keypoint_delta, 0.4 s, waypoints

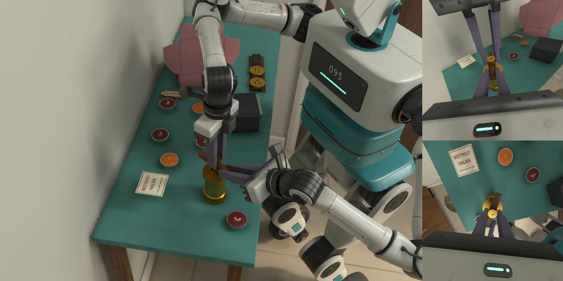R 22 861 772, 0 100 0, 56 0 83, 26. L 52 882 743, -63 50 59, 69 0 73, 19. Base. Camera 1025, 1 72 70, 100 -1 0

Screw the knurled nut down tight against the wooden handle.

R500500500492500493508500507 L501500501512500514484500483 B500500500
